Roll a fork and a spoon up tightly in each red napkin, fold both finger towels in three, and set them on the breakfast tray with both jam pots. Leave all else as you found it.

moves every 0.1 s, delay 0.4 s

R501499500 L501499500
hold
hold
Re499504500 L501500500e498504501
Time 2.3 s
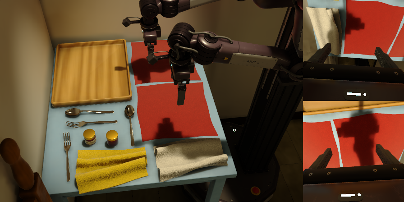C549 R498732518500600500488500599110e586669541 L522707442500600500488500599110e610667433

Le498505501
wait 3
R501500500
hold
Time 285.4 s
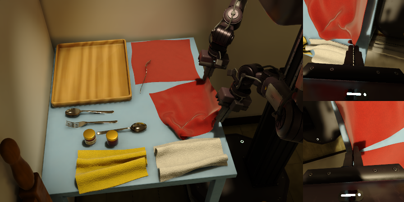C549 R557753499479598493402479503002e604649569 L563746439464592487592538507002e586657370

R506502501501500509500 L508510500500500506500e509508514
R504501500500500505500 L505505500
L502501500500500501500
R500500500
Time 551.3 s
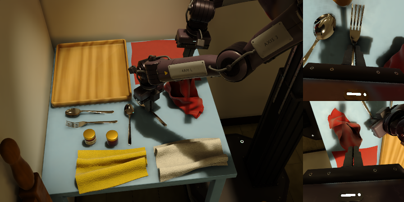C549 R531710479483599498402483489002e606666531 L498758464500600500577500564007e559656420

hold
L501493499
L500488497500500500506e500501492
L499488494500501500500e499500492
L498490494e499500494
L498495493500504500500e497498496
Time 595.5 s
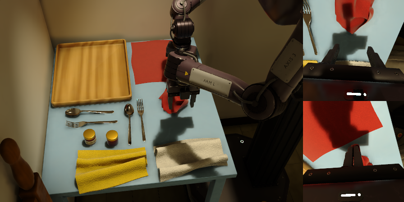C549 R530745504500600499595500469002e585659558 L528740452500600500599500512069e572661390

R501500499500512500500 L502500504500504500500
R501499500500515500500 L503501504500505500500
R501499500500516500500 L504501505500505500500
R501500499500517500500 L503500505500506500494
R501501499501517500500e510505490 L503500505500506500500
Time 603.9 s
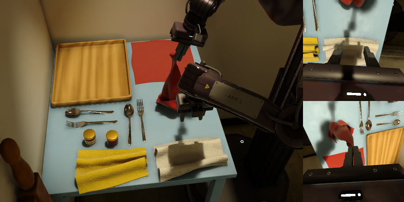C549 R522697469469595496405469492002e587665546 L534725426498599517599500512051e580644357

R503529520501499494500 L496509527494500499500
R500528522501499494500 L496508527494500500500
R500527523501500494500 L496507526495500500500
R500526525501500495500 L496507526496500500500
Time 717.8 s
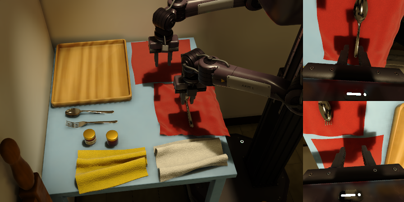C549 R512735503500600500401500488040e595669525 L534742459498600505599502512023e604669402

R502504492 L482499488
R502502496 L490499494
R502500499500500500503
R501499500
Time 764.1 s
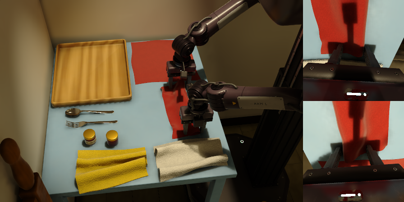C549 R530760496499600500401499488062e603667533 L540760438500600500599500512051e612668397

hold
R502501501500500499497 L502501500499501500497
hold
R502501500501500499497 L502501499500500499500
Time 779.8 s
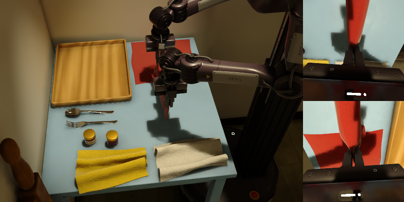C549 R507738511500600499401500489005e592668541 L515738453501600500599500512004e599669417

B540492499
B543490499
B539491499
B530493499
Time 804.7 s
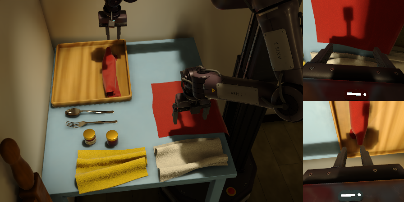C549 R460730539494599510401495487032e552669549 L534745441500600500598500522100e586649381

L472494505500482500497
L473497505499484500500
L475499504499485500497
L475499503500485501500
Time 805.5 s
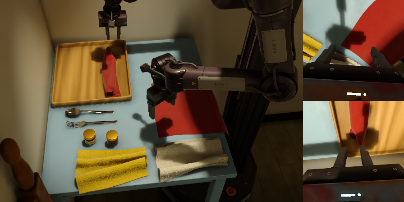C549 R460730539494599510401495487032e552669549 L509738446500600500574500568088e587663410

L477499503500485502497
L476499503500485502500
L476500502500486502497
L475500502501486502500
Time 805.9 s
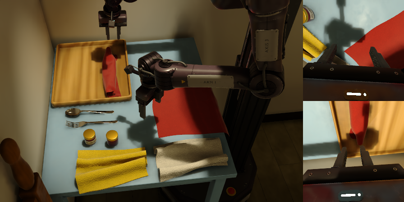C549 R460730539494599510401495487032e552669549 L498738447499600500557500582082e580667416

L474499502501486502497
L473499501500487501500
L473499501500487501497
L471500500500487502500
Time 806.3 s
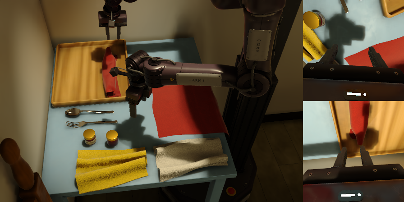C549 R460730539494599510401495487032e552669549 L489738448497600500539502592076e573668419

L469501499501488502497
L466505498501489502500
L464508498500489502497
L463510498500489502500
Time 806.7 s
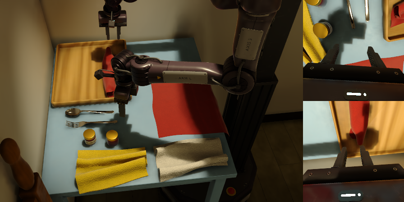C549 R460730540494599510401495487032e552669549 L475738449495600499517501599070e563669422

L464511497501490502497
L470510498501492502500
L478507498500494502497
L490503499
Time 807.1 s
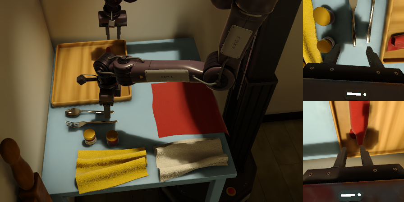C549 R460730539494599510401495487032e552669549 L459741448493600499499501600064e550668424

L498500499500499501497
hold
L501498499500500500497
hold
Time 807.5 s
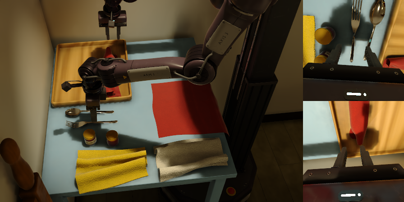C549 R460730540494599510401495487032e552669549 L447745448491600499488500599058e537664427

L501499500500501500497
hold
L502500499500500500497
hold
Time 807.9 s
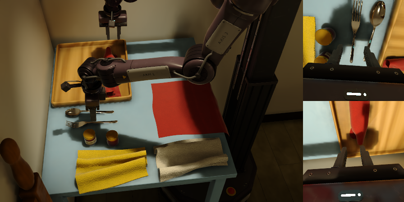C549 R460730540494599510401495487032e552669549 L447745448491600499488500599052e536664427

L501499499500500500497
hold
L501499500501500500497
hold
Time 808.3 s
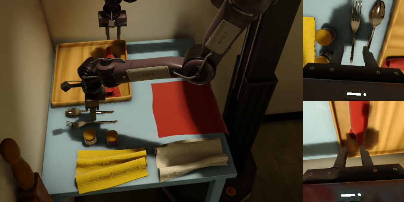C549 R460730540494599510401495487032e552669549 L447745448491600499488500599046e536664427

L501499500500500500497
hold
L501499500500500501497
hold
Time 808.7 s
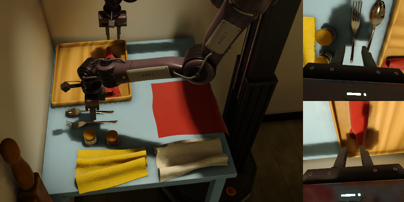C549 R460730540494599510401495487032e552669549 L447745448491600499489500599040e536664427

L501500499500500500497
hold
L501499499500500500497
hold
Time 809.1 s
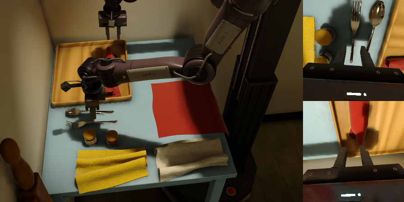C549 R460730540494599510401495487032e552669549 L447745448491600499489500599034e536664427

L502499500500500500497
L500501500
L498506499
L496510498
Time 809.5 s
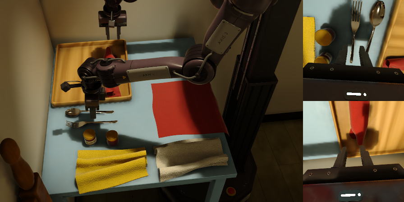C549 R460730540494599510401495487032e552669549 L447745448491600499489500599028e536664427

L495514498
L495515498
L498516499
L499515500
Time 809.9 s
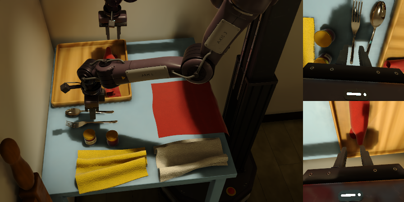C549 R460730540494599510401495487032e552669549 L446746448491600499489500599025e535664427

L500513500
L501510499
L501507499
L501504500
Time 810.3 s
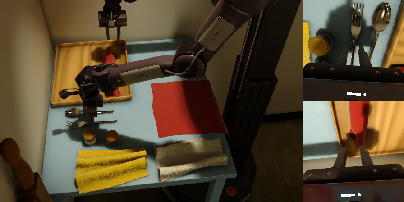C549 R460730540494599510401495487032e552669549 L444753447491600499489500599025e529661428

hold
hold
hold
hold
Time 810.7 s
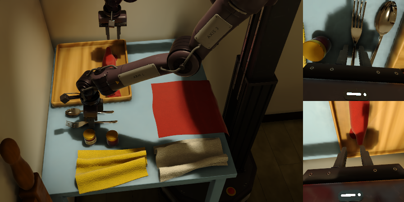C549 R460730540494599510401495487032e552669549 L444759447491600499489500599025e525659430

L501499499500500500497
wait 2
L502499500500500500497
hold
L502499499500500500497
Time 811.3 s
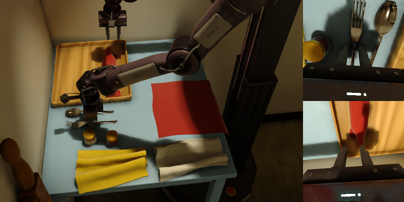C549 R460730540494599510401495487032e552669549 L444759447491600499489500599025e525659430

L501499499
L501499499500500501497
hold
L502499499500500500497
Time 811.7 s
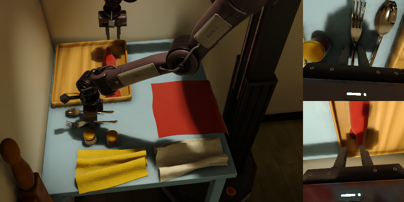C549 R460730540494599510401495487032e552669549 L443759447491600499489500599019e525659430

hold
L501499500500500500497
hold
hold
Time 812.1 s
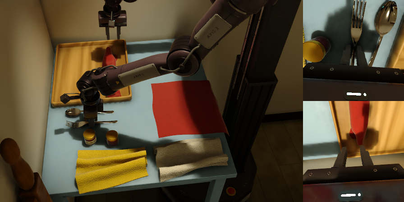C549 R460730540494599510401495487032e552669549 L444759447491600499489500599013e525659430

hold
L501499500500500500497
hold
hold
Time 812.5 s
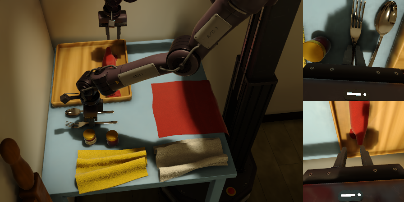C549 R460730540494599510401495487032e552669549 L443759447491600499489500599007e525659430

L502499499
hold
L502497499
L503489500
L504479501
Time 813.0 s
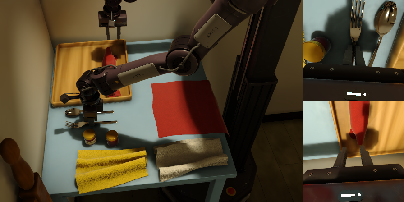C549 R460730540494599510401495487032e552669549 L443759447491600499489500599006e525659430

L509472502
L516470503
L525474507500504500500
L533480512500508500500
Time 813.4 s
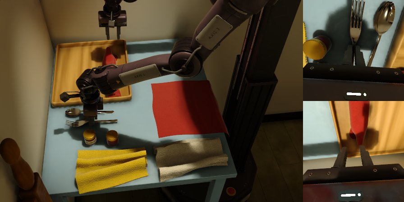C549 R460730540494599510401495487032e552669549 L444756447491600499489500599006e527660429

L540485515500512500500
L544489515500515500500
L542493513500516499500
L537497511500516499500
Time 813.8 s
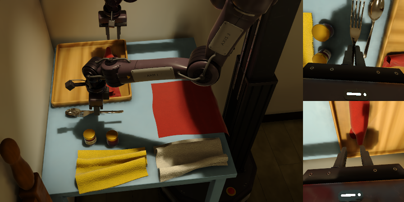C549 R460730540494599510401495487032e552669549 L452744450491600499493500600006e539665427

L532499510500515500500
L528500508500515500500
L525500507500516500500
L525501507500517500500
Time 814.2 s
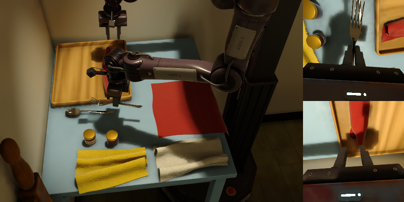C549 R460730540494599510401495487032e552669549 L468740455491600501512500599006e556669423

L524501506500517499500
L523501506500517499500
L523501506500517500500
L523501505500517500500
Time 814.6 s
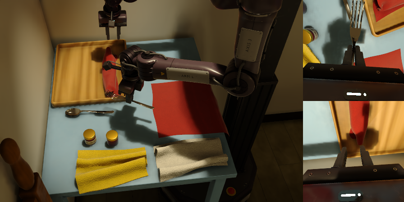C549 R460730540494599510401495487032e552669549 L481740460491600503538501593006e564669419

L524500505501518500500
L524501504501518500500
L526501505500517500500
L528502505500517500500
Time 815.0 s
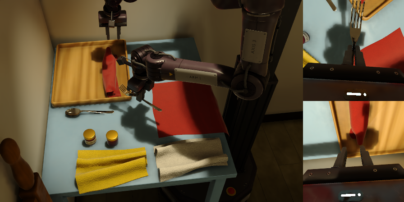C549 R460730540494599510401495487032e552669549 L491741462493600505561501579006e570668416

L531503505500518500500
L534504506500518500500
L537506506500518500500
L538508506500518500500
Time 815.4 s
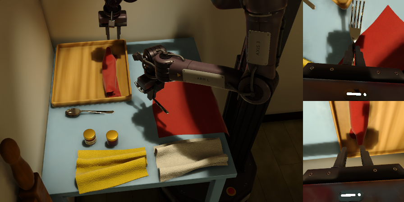C549 R460730540494599510401495487032e552669549 L502741465494600507580500560006e574667411

L538510506500518500500
L536513505500516500500
L532519504500512500500
L527524503500509500500
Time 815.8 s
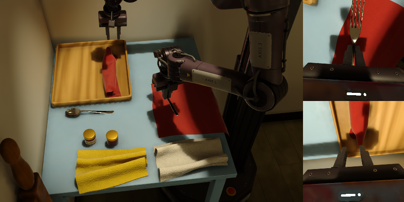C549 R460730539494599510401495487032e552669549 L515743467496600508592500539006e576664402

L517524502500505500500
L506519500
L501512500
L501506500
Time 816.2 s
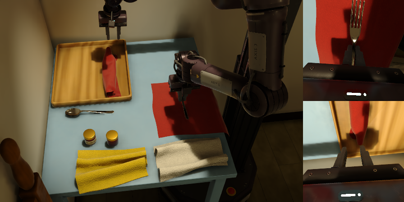C549 R460730539494599510401495487032e552669549 L532751469498600508599500515006e572661393

L501502501501500500500
hold
hold
hold
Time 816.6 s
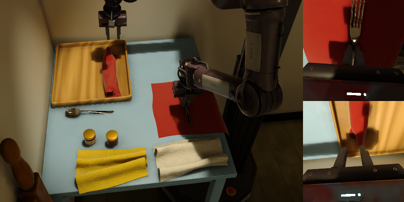C549 R460730539494599510401495487032e552669549 L534758469499600508599500512006e569661394

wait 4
L501500501500500500518
hold
hold
L500499500
hold
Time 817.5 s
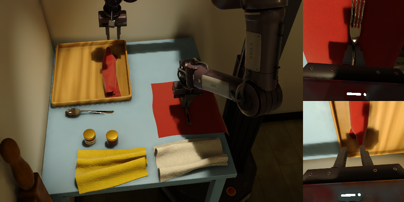C549 R460730539494599510401495487032e552669549 L534759470499600509599500512006e569661394

hold
hold
hold
L500490499
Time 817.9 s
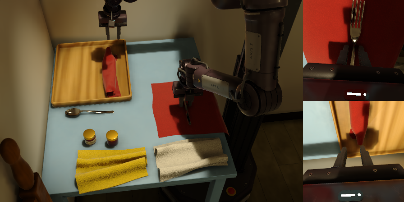C549 R460730539494599510401495487032e552669549 L534759470499600509599500512024e569661394

L499481499
L497477498
L492477498500499500500
L485480498499495500500
L480483499499492500500
L474486498499488500500
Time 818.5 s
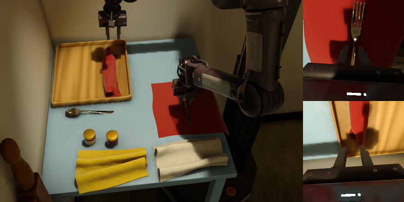C549 R460730539494599510401495487032e552669549 L534755470499600509599500512024e570661393

L469488498499485500500
L467490497499483500500
L466492496499482500500
L467494496499482500500
